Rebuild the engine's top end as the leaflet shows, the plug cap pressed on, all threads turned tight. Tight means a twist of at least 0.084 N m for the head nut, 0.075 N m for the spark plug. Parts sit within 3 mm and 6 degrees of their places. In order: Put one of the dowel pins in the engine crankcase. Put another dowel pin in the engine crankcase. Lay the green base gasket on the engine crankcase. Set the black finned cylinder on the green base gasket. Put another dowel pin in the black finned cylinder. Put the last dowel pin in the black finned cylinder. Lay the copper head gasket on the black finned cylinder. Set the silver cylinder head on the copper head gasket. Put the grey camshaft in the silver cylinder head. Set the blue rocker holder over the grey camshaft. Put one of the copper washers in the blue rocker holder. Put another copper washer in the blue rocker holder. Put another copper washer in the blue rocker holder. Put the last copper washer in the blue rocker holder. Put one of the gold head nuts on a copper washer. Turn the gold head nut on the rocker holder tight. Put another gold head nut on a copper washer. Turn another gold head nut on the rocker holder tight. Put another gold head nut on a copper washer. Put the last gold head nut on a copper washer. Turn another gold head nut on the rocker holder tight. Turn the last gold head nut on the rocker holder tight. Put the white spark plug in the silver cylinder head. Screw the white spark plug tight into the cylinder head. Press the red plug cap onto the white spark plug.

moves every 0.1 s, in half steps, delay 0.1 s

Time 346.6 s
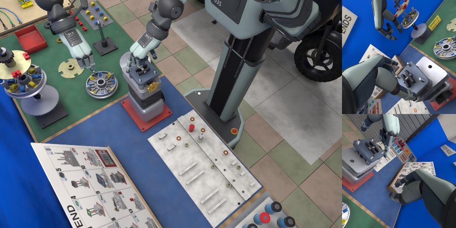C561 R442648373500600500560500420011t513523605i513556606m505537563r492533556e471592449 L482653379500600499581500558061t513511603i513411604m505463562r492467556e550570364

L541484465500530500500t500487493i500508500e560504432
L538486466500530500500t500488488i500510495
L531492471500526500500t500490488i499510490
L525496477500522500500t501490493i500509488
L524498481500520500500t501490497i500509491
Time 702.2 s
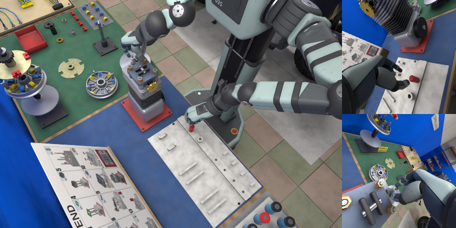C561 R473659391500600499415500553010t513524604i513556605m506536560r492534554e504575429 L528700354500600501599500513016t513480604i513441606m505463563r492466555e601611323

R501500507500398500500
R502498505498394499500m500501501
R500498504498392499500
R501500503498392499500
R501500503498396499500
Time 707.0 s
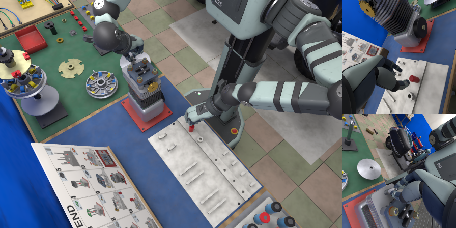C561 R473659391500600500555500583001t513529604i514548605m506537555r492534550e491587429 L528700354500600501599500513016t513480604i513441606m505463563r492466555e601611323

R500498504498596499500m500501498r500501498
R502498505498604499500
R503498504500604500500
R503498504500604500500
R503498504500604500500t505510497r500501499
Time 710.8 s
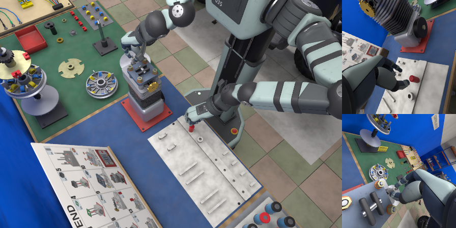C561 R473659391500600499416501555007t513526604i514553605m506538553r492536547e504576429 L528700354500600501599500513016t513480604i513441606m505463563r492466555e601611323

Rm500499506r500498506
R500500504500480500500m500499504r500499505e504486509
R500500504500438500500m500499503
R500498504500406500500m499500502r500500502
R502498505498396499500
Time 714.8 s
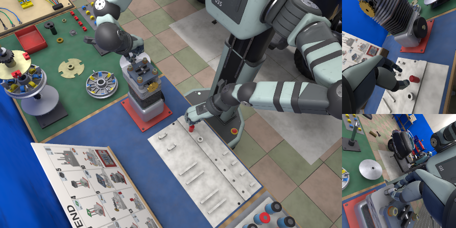C561 R473659391500600500548500588003t512527604i513549606m505537562r492534555e492587428 L528700354500600501599500513016t513480604i513441606m505463563r492466555e601611323

R500500504t501509497i502491496m500500497r500500497
hold
Rt501510497m500500497r500500498
Rt501509497r500500498
Rm500500497r500500498
Ri501491497r500500498
R500498504498510499500
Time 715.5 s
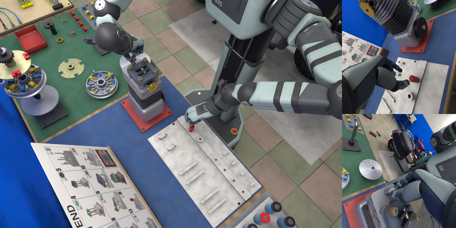C561 R473659391500600500548500588001t513529604i514548604m505537557r492534551e492587428 L528700354500600501599500513016t513480604i513441606m505463563r492466555e601611323

R500498504498522499500m500500498r500500498
R502500505500552500500
R502500505500584500500
R500498504500600500500t502509497i501492497m500500498r500501499
R500498504500604500500
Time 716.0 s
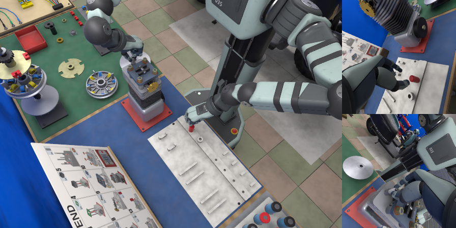C561 R473659391500600499583500556001t511529604i514547605m505537555r492534548e485587434 L528700354500600501599500512016t513480604i513441606m505463563r492466555e601611323

R503498504500604500500
R503498504500606500500t504509497m500501499r500501499
R500498504500606500500
R500498504499604502500
R502498505499604502500e486478583
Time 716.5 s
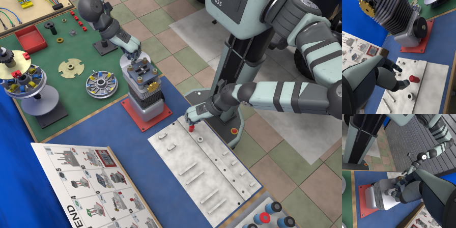C561 R472659391500600500593500463001t511529603i514548605m505538553r492536547e474580455 L528700354500600501599500513016t513480604i513441606m505463563r492466555e601611323

R502498505500604500500
R502498505500606500500t505509497r500501500
R503500504500606500500
R503500504500604500500
R502498505502604501500
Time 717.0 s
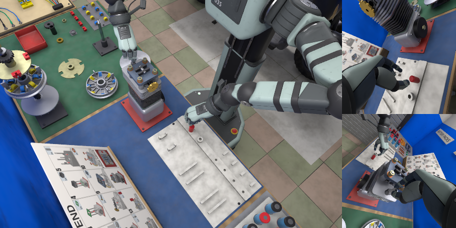C561 R472659391501600499521499402001t511530603i513548605m505538553r492536547e474574473 L528700354500600501599500513016t513480604i513441606m505463563r492466555e602611323

R503500506502606501500
R504500505501606503500t504507498e553462437
R503500504501604503500
R502500505502604501500
R502500505502606501500
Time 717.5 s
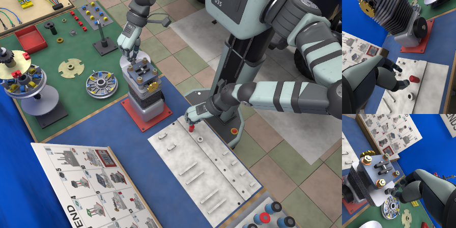C561 R472659391501600499431500427001t513530603i513549605m505538553r492537547e486564463 L528700354500600501599500513016t513480604i513441606m505463563r492466555e601611323

R503500504501606503500
R503498504501606503500
R503498504502606501500
R501498503502606501500e527552422
R501498503499602502500e501568428
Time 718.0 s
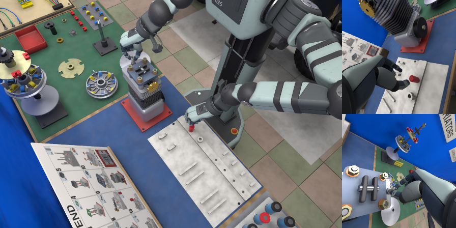C561 R472659391500600500401500517001t514530603i513548605m505538553r492537547e504566438 L528700354500600501599500513016t513480604i513441606m505463563r492466555e601611323

R503498504500570500500
R503498504500528500500
R503498504
hold
Rt501507498i501492497
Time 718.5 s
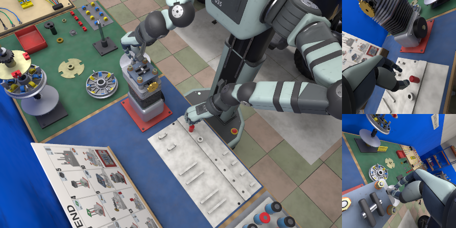C561 R473659391500600499417500555001t514529603i513548605m505538553r492537547e505575428 L528700354500600501599500512016t513480604i513441606m505463563r492466555e601611323

Rt500503499i500497499
Rt499500500i500501500
Rt500499500
Rt500499500
Rt500498500i500500499
Rt500497500i500501500
Rt500498500i499502500
hold
Ri500502500m500500502r500499502
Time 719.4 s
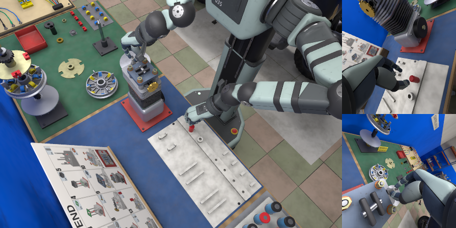C561 R473659391500600499416500555007t513526604i513552605m505538553r492537547e505575428 L528700354500600501599500513016t513480604i513441606m505463563r492466555e601611323

R500500504500498500500t500498500i500502500m500499505r500499504
R500500504500464500500t500498501m500499504r500499504
R500498504500422500500i500501500m500499506r500499505
R500498504500400500500t500499501m500500503r500499504
R502498505498394499500m500501503r500499504e476452573
R502500505498392499500m500500502
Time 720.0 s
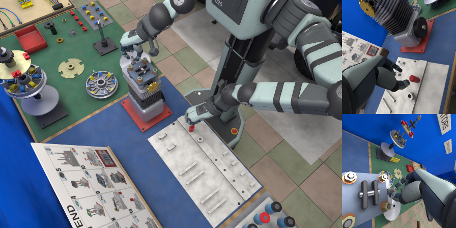C561 R472659391500600500401500511009t513524604i513555605m505537559r492535553e501568437 L528700354500600501599500513016t513480604i513441606m505463563r492466555e601611323

R501500503498394499500m500500502
R499500502498396499500
R499498502500396500500m500500501
R501498503500394500500
R503498504498394499500
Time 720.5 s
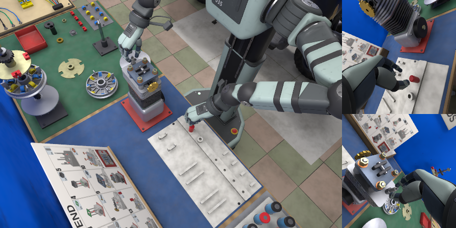C561 R473659391500600500436500423009t513524605i513555605m505537562r492534556e486564462 L528700354500600501599500513016t513480604i513441606m505463563r492466555e601611323

R501498503498392499500
R501498503500392500500
R502500501499392502500
R503500499497392501500
R500500500498392499500
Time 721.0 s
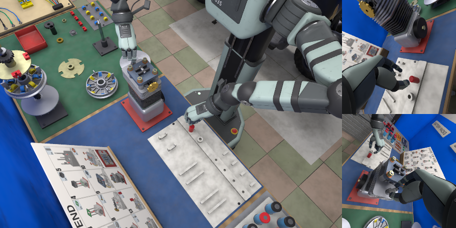C561 R473659391500600500529500404009t513524605i513555605m506537562r492534556e474574474 L528700354500600501599500513016t513480604i513441606m505463563r492466555e601611323

R501498503500392500500
R503498504500392500500
R505498503500392500500
R503500504500392500500
R503500504500392500500
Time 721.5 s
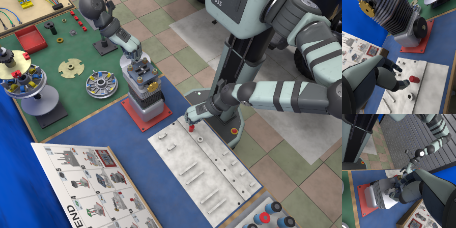C561 R472659391500600499596500474009t513524605i513555605m506537562r492534556e474580455 L528700354500600501599500513016t513480604i513441606m505463563r492466555e601611323

R503498504500394500500
R503498504500394500500
R502498505500394500500e558518427
R502498505502396501500
R502498505500426500500
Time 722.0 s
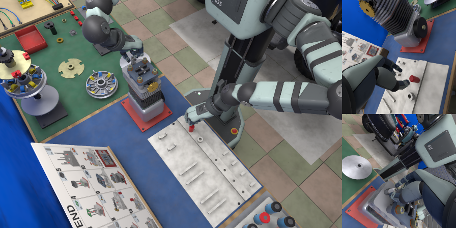C561 R472659391500600499574501567009t513524605i513555605m506537562r492534556e486586433 L528700354500600501599500513016t513480604i513441606m505463563r492466555e601611323

R502500505500468500500e512512481
hold
hold
R500500504
hold
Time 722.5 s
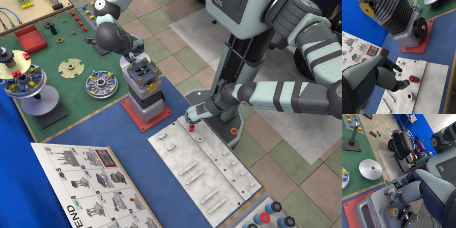C561 R472659391500600500547500588009t513524605i513555605m506537562r492534556e492587428 L528700354500600501599500512016t513480604i513441606m505463563r492466555e601611323

hold
hold
Rt500503500i500499500
Rt500506500i500496501
R498498504
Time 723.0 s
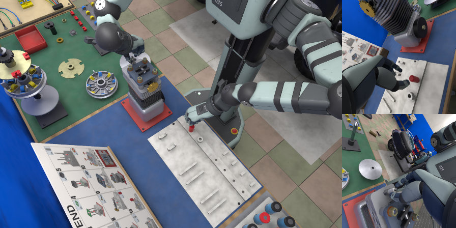C561 R473659391500600500548500588009t513524605i513555605m506537562r492534556e492587428 L528700354500600501599500513016t513480604i513441606m505463563r492466555e601611323

Ri500495500
Rt500503499i500496499
Rt500507498i501494498m500500499r500500499
Rt501511496i502491496m500500497r500500497
Rt501512496i502490496
Rt501512496m500500497
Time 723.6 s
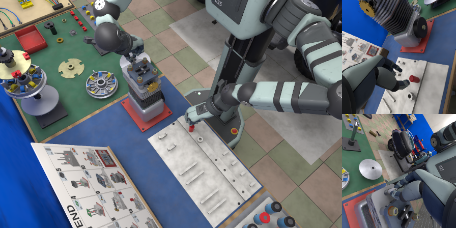C561 R473659391500600500548500588001t513529605i514548605m506537561r492534554e492587428 L528700354500600501599500513016t513480604i513441606m505463563r492466555e601611323

Rm500500497r500500498
R502498505500502500500t501509497i501493498r500500498
R502498505500514500500t500506498i500497499m500500497r500500498
R502498505500534500500r500500498
R502500505499566502500t501507498i501495499r500501498
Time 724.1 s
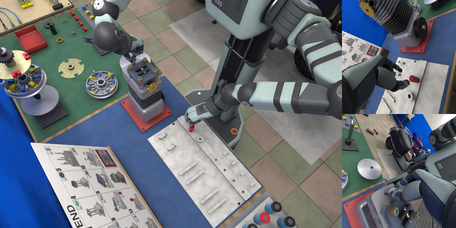C561 R473659391500600500554500584002t513529604i514548605m506537556r492534551e491587429 L528700354500600501599500513016t513480604i513441606m505463563r492466555e601611323

R502500505499592502500
R502498505498604499500t502508498
R502498505498606499500t503510498i500494498m500500499r500501499
R502500505500606500500t504511497i500493497
R503500504500606500500t505512496i501492497m500501498r500501498
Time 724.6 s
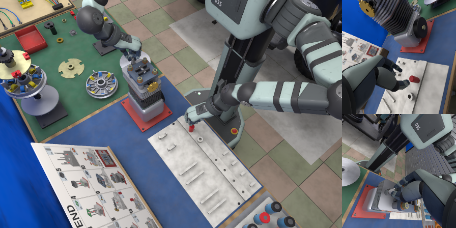C561 R472659391500600499599500512001t511529605i514548605m506537555r492536549e479584444 L528700354500600501599500512016t513480604i513441606m505463563r492466555e601611323

R503498504500606500500t505512496i502491497
R503498504500606500500
R503500504500606500500e487480581
R502500505500606500500
R502500505500606500500
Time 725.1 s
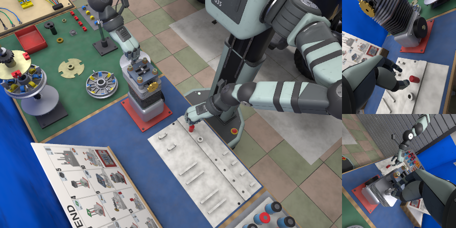C561 R472659391500600500565500424001t511530604i514548605m506538553r492536547e473577466 L528700354500600501599500513016t513480604i513441606m505463563r492466555e602611323

R503500504500606500500
R503500504499608502500
R501500503501608503500t506510497i500490496
R498500504502606501500t506507498i500493497
R496500503502606501500t503505498
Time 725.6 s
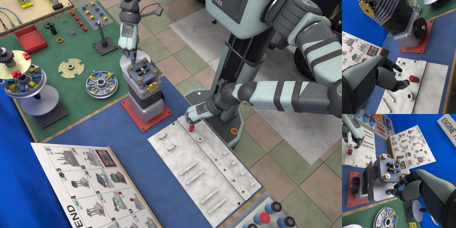C561 R473659391500600500472500404000t515533603i514548605m506538553r492536547e479568472 L528700354500600501599500513016t513480604i513441606m505463563r492466555e601611323

R495500506502608501500t500504498i501493497
R493498510499594502500t497505498i501492497
R494498511499556502500
R494498512501520503500
hold
